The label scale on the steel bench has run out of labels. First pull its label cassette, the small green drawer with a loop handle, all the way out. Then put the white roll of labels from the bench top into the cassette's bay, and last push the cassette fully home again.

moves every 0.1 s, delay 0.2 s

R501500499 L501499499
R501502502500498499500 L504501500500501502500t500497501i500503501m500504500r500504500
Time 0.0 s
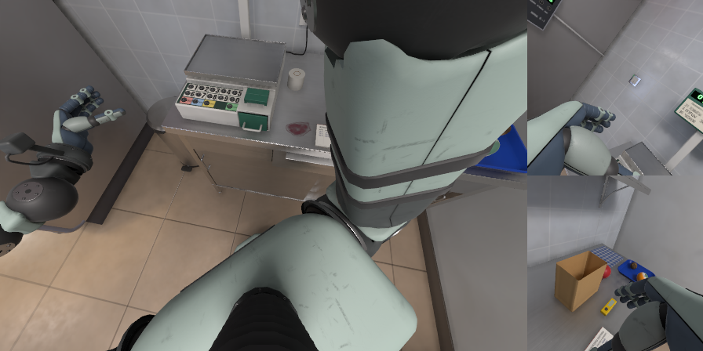C565 R543549366502588547600500497081t513490603i518589604m503590605r489590602e512498272 L418560320557501582582499443081t513510603i518411604m503411605r489410602e394522214

R500506507499494497500 L509505502500502505500t500493501i500507501m500507500r500507500
R499511512497489494500 L514508505499502509500t500490501i500510501m500510500r500510500
R499515515497486492500 L517511507499503511500t500489500i500510500m500511500r500510500
R500516517497485492500 L519512507499504512500t500489500i500510500m500511500r500511500
R499516517497485492500 L520512507499504513500t500489500i500510500m500511500r500511500
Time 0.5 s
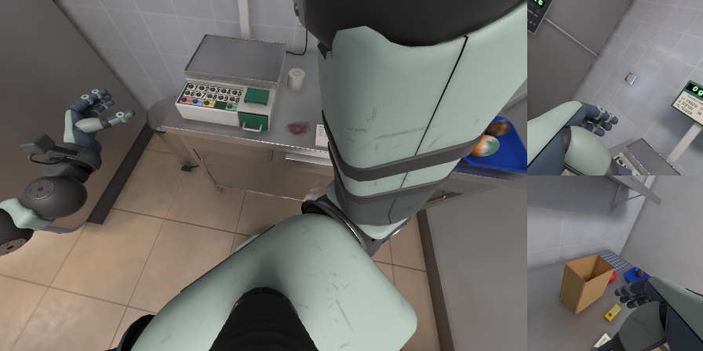C565 R543551369502589546600495506081t513490603i518589604m503590605r489590602e511498274 L421562321559506581581505441073t513504605i518418606m503417605r489417602e394522218

R499516516497485492500 L520512506499503513500t500489500i500511500m500511500r500511500
R499516516497485492500 L519512506500503513500t500489500i500511500m500511500r500511500
R499515516497485492500 L519512506500504513500t500489500i500511500m500511500r500511500
R498516516497485491500 L519513507499504512500t500490500i500506500m500505500
R498516516497485491500 L520512506499504512500t500497500i500506500m500505500r500505500
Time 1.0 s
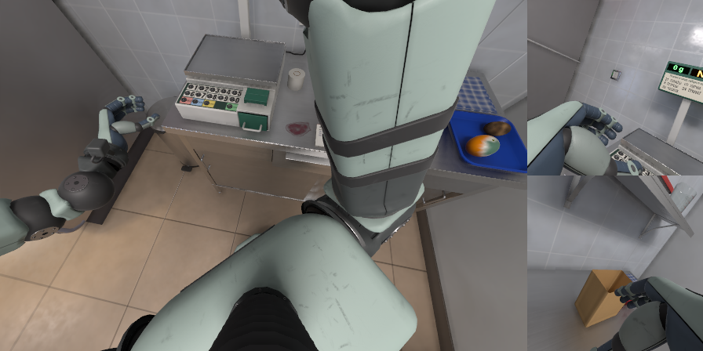C565 R542561379505591540590479537081t513490603i518589604m503590605r489590602e510500281 L432571326560524576572525435037t513485605i518437606m503436605r490436602e396523229

R498516516497485492500 L520512506499504513500t500497500m500504500r500504500
R499515516497485492500 L519512506499503513500t500496499i500504499m500502499
R499515516497485492500 L519513506499503513500t501486497i500508498m500504499
R498515517497485492500 L519512506499504512500t500499500i500501500m500501500
R497516517497485492500 L519512506499504512500t500495499i500503500m500502500
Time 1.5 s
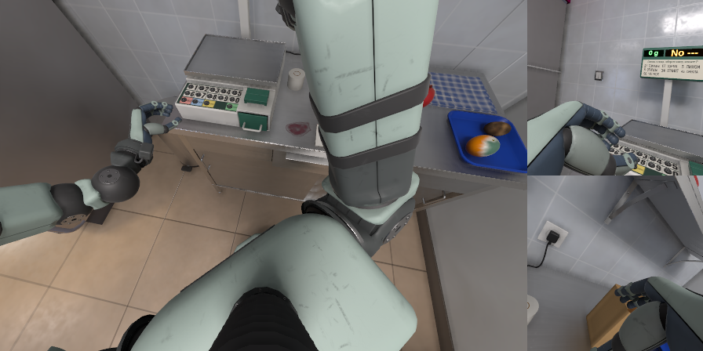C565 R540570388509593537573469561081t513490603i518589604m503590605r489590602e510503290 L441578329558538572561538430022t513478605i518444605m503443605r490444602e401523239

R498516516497485491500 L519512506499504513500t499506501i500496501m500499501
R498515515497485491500 L519512506499504513500
R497515515497484492500 L519512506499503512500t500504501
R498515516497485492500 L519512506499503512500i500499500
R498515516497485492500 L520513506499504513500
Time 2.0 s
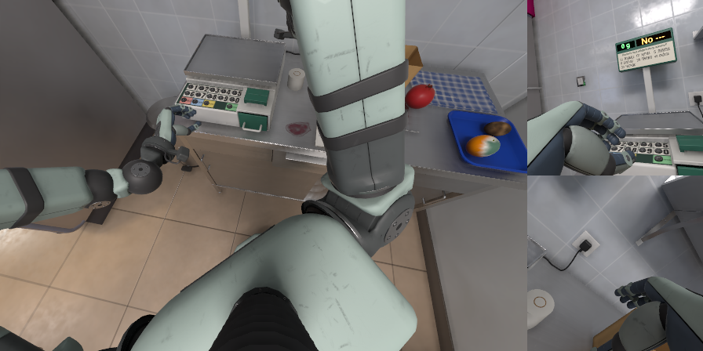C565 R539580398515593534544463582081t513490603i518589604m503590605r489590602e511507300 L453586334551555566543550425019t512476604i518445605m503444606r490444602e409522249

R498515516497485492500 L519512506500504513500
R497515516497485492500 L519512506500504513500
R497515516497485492500 L519512505499503512500
R497515515497484491500 L519512505499503512500
R497515515497484491500 L519513505499504513500
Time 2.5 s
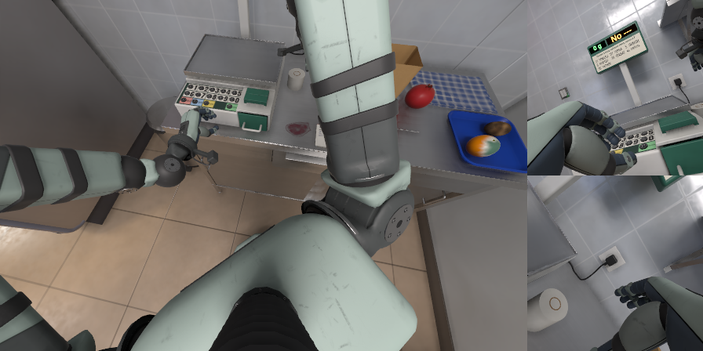C565 R538589408520592532512465593081t513490603i518589604m503590605r489590602e514512310 L463594338541567562524557422020t513477605i518445605m503444606r490444602e420522257

R498515515497485492500 L519512506499504513500
R497516515497485492500 L519512506499503513500
R497515515497485492500 L519513505499503512500e517507511
R497515515497485492500 L519513505500504512500e510511511
R497515516497485491500 L519512505500504513500e506514512
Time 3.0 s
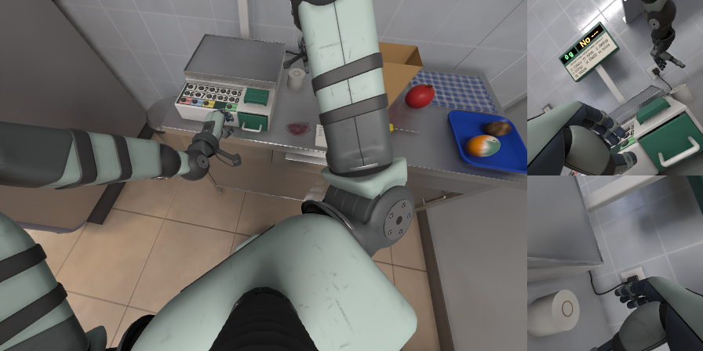C565 R536597416525591533482471594081t513490603i518589604m503590605r489590602e518520320 L472601341528576559507559420020t513477605i518445605m503444606r490444602e432522263

R496515516497485491500 L520512505499504513500e505515512
R497513513497487493500 L517510505499503511500e505514510
R499509509498490495500 L512508503500502508500e505512508
R499505504499494497500 L507504501500501505500e503508505
L503501499
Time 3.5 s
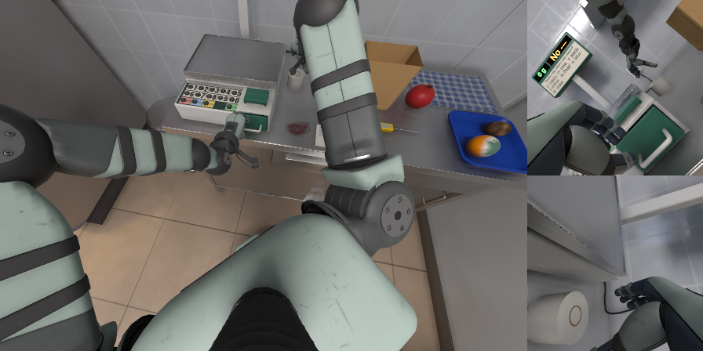C565 R535607426531589535451483585081t513490603i518589604m503590605r489590602e521530329 L483609345512582556486557419020t513477605i518445605m503444606r490444602e437529269

hold
R499498498
hold
hold
hold
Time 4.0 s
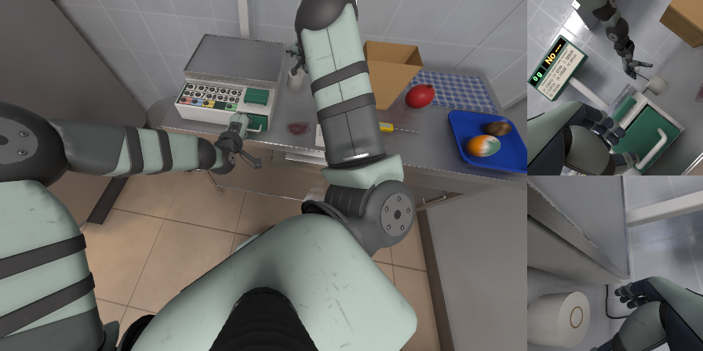C565 R535607427531588536448485584081t513490603i518589604m503590605r489590602e523533331 L484609346510583555484556419020t513477605i518445605m503444606r490444602e437531270

R500498497 L500498497
hold
hold
hold
R500500499 L501501500
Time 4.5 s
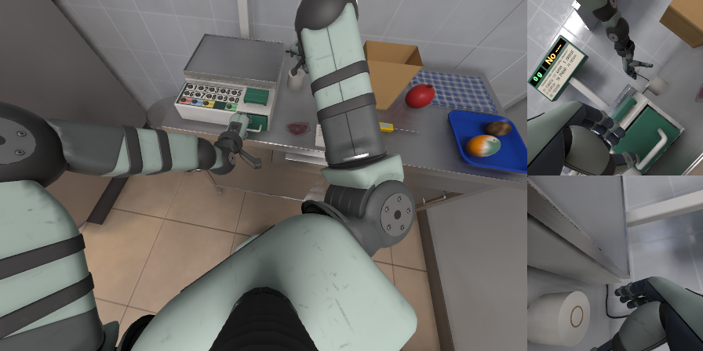C565 R535607427531588535448485584081t513490603i518589604m503590605r489590602e522532330 L484609345510583555485556419020t513477605i518445605m503444606r490444602e437530270

R498509502500499500500 L507510508500501500500e497518509
R496518506 L512520515e494534515
R497524507 L509526515e493540515
R499525504501500500500 L504527511e491539511
R500521500 L501522506e492532507
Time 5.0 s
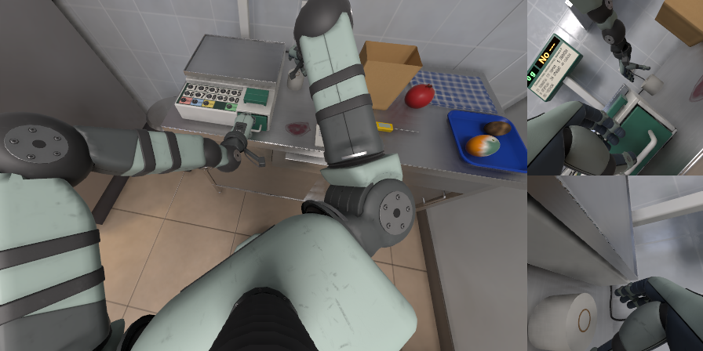C565 R534612429531588536447485583081t513490603i518589604m503590605r489590602e523536333 L486614350511583555484556419020t513477605i518445605m503444606r490444602e436538274

R500517498 L501516503e494525504
R500513497 L501511502e495519502
R500509498 L501507501500500499500e499513502
R500504499 Le499507501
L500500499
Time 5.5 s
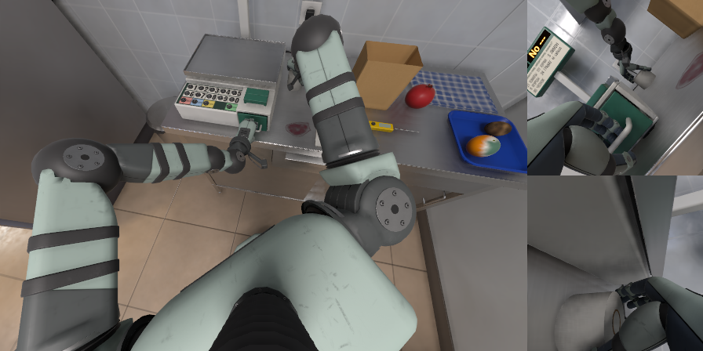C565 R534624430531588536447484583081t513490603i518589604m503590605r489590602e523544336 L488626354511583555484556419020t513477605i518444605m503444606r490444602e432554277

hold
L499499498
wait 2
R499498498
L499499498
R499498498
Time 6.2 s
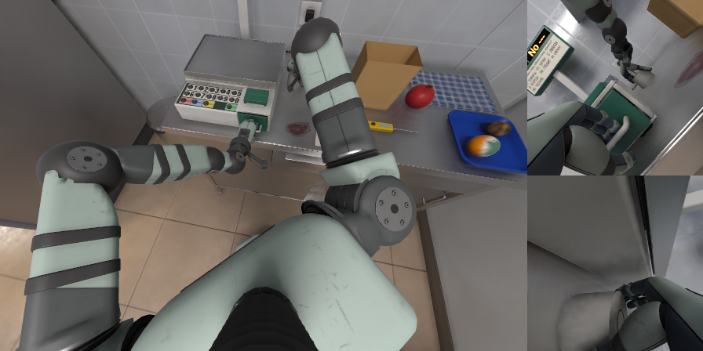C565 R534625430531588536447484583081t513490603i518589604m503590605r489590602e523545336 L488627354511583555484556419020t513477605i518444605m503444606r490444602e432555277

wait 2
Rt500502501i500498501m500498500r500498500 L500499499t500498500i500502500m500503500
R500499499t500505501i500495501m500495500r500495500 L500499500t500495500i500505500m500506500
Rt500504501m500495500 Lt500495500i500505500
R501500499t500504500i500495500m500495500r500495500 L500499500t500495500i500506500m500506500
R501501499t500506500i500495500m500495500r500495500 Lt500495500i500500499m500506500
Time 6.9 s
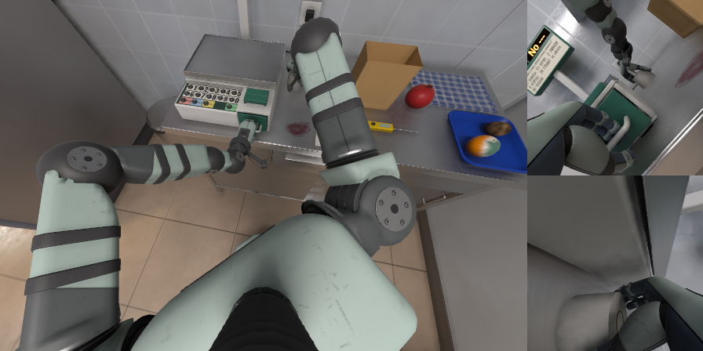C565 R534625430531588536447484583080t513493604i518585605m503586605r490586602e523545336 L488627354511583555484556419014t513474605i518447606m503448606r490444602e432555277

Ri500495500m500495500r500495500 L500499497t500495500i500499500m500506500
Rt500501500i500495500m500495500r500495500 L498499488t500495500m500506500
R500499498i500501500m500495500r500495500 L495499476t500495500m500501499
Ri500501500m500499500r500495500 L492499464t500497499i500503499m500505497
R500497497t500514501i500494501m500499500r500496500 L490499455t500494497i500507498m500507496r500501500
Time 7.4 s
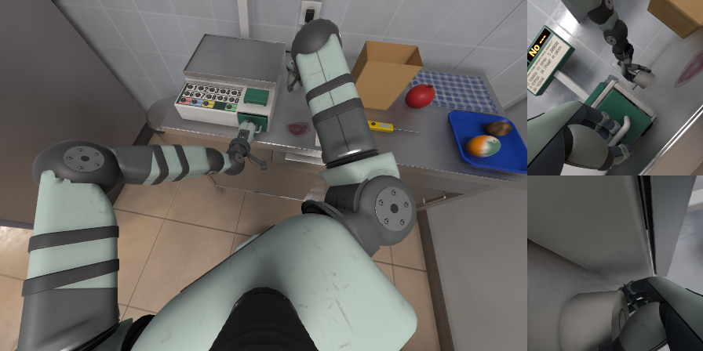C565 R534626430531588536447484583071t512496604i518579605m503579605r490579602e523546336 L487627352511583555484556419006t513467605i518446606m503451608r490444602e431555277

R500493497t501524501i500487501m500496500 L490499455t501487494i499511496m501510496r500502499
R499488497t501531499i500483500m500492500r500496500 L491499459t502481490i499515495m501512495r500504499
R499475492500497500500i499484500 L492499469t502483491i499513495m501510495
R499463484500495500500r500495500 L494499479t502485492
R499459473501492500500 L496498485r500502500
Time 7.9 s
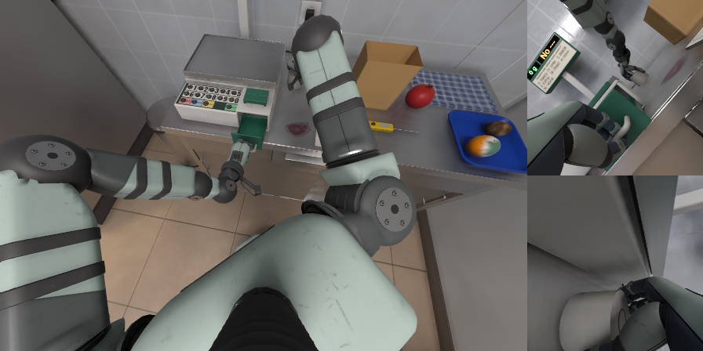C565 R534623429531588536447485583067t513499605i518578605m503579605r489576602e523544335 L483627331511583555484556419000t513458601i518451605m504456606r490447601e427548274

R498462464501490500500e497467482 L496498488
R496470458500489500500 Li499512495
R493477453500488500500 Li499514495r500503499
R490483451500488500500
R488488449500488500500
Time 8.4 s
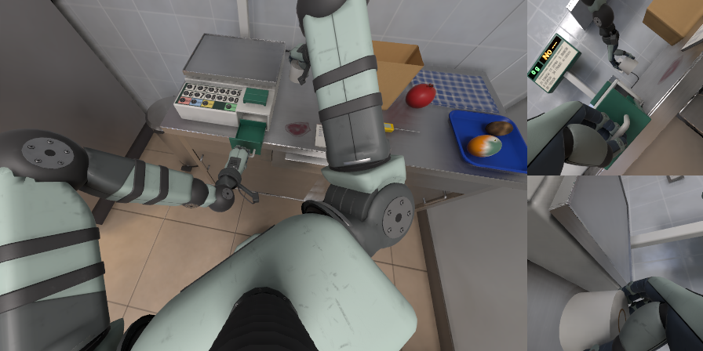C565 R533606415525588541434484574067t513499605i518578605m503578605r489575602e521525325 L482627327511583555484556419000t514457601i517450605m504455606r489448602e428545273

R487491449500488500500t499529498r501496500
R487491449500488500500 Lt501488493
R487491450500489500500
R486491450500488500500
R482492451500487500500
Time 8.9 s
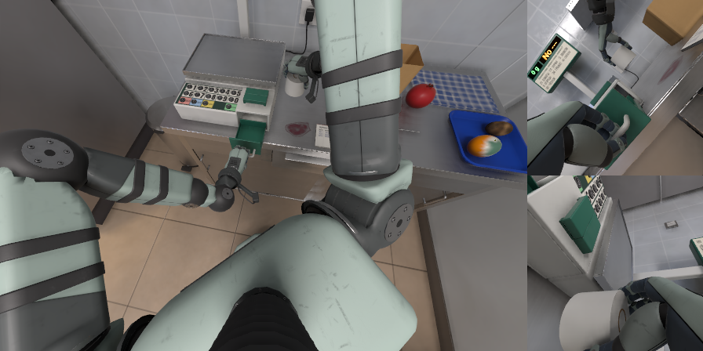C565 R526600387514588546418484555067t513499605i518578605m503578605r490575602e521513314 L482627327512583555484556419000t514457601i517449605m504455606r489448602e428545273

R478493453500487500500
R473494456500487500500e493492486
R469495459499487500500
R465497464499487500500
R461498468500487500500
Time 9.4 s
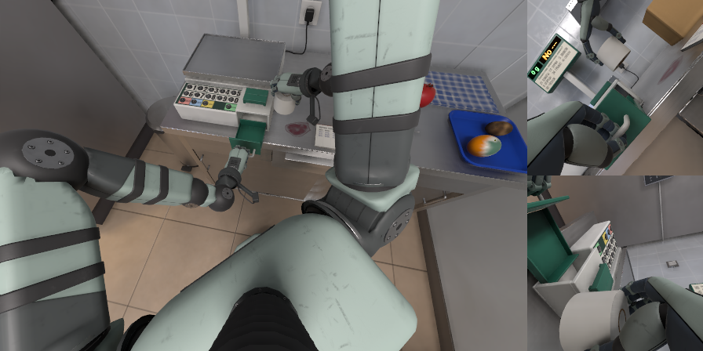C565 R515597363503588548407484534067t513499604i518578605m503578605r490575602e520505304 L482627327511583555484556419000t514457601i517449605m504455606r489448602e428545273

R459499472500488500500
R458500476500489500500
R465500482500491500500 Lt501489494r501503499
R475500488500493500500t498529498e483506496
R486499492
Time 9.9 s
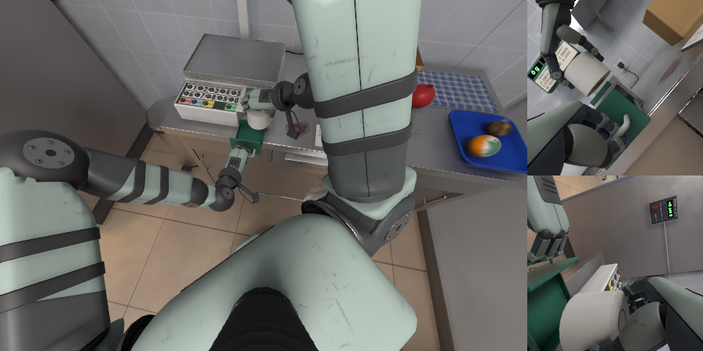C565 R493597349492588547402485513067t513499604i518578605m503578605r490575602e511504295 L482627327512583555484556419000t514457601i517449605m504455606r489448602e428545273

hold
hold
hold
hold
hold
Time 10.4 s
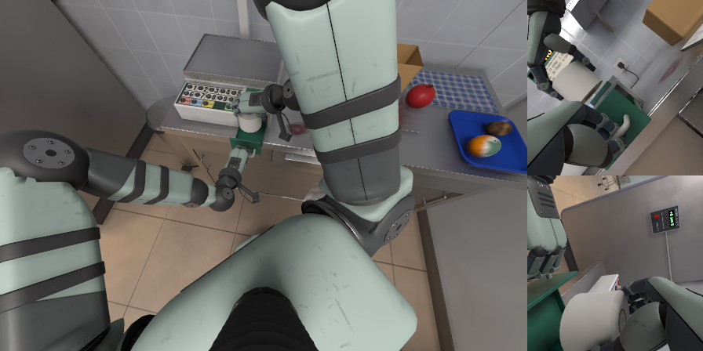C565 R488598347490588546402484509067t512499604i518578605m503578605r490575602e506506292 L483627327511583555484556419000t514457601i517449605m504455606r490448602e428545273

hold
R499497496 Lt500490495i500515494
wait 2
Rt501528498
R499499497
R498505499e505502511
R497511501e509503518
R497517503e506509523 Lt502486493i500513495
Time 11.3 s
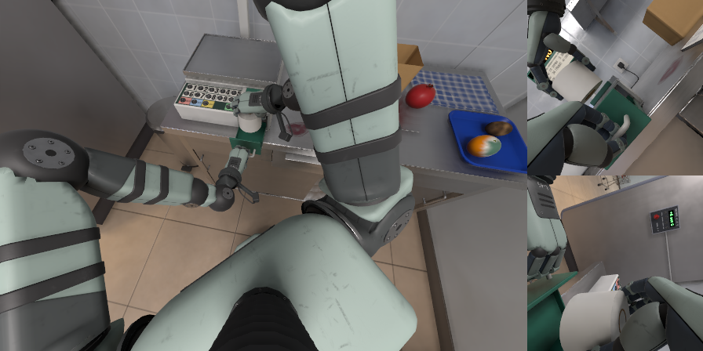C565 R488598347490588546402484509067t512499604i518578605m503578605r490575602e506506292 L483627327512583555484556419000t513458601i517450605m504455606r490448602e428545273

R497522503
R497524501
R498524499
R499523497
R500522497
